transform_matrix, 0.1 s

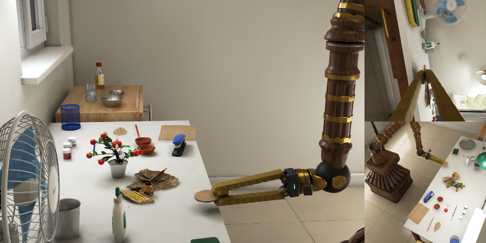R 860 249 44, 99 0 -14, 14 0 99, 2. Camera 1063 1438 598, -8 -96 -28, -100 8 0
matrix: -0.002 0.143 0.990 0.860 1.000 0.002 0.002 0.249 -0.002 0.990 -0.143 0.044; gripper: 0.002

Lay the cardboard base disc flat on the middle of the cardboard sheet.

matrix: -0.002 0.148 0.989 0.863 1.000 -0.005 0.003 0.242 0.006 0.989 -0.148 0.048; gripper: 0.000
